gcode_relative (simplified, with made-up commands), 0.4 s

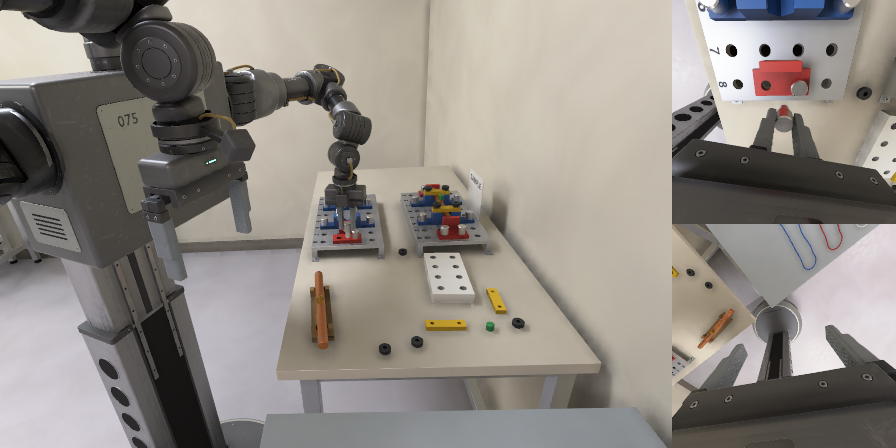R 352 -159 390, 0 0 -100, 0 -100 0, 110. L 248 463 109, 0 0 -100, 98 17 0, 23. Camera 680 -471 611, -40 81 -43, 90 42 -6

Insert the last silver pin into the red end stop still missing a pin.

T2 G91 G1 X-30.0 Y13.7 Z-10.4 A0.0 B0.0 C0.0 S0.0
